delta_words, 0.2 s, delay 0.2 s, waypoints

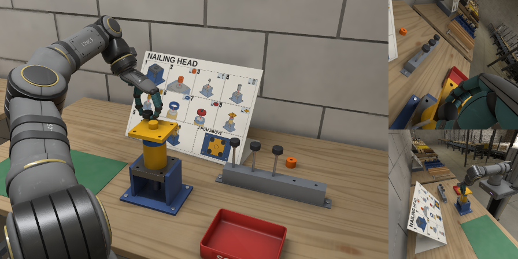R -114 385 806, 0 100 0, 84 0 -55, 27, tips 13 19 104, 20 59 105, 6 59 105. Base. Camera 605, 0 47 88, 100 0 0

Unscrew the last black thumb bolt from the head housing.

R right 0 ccw 18 close 18t500506499i500495500m500495500
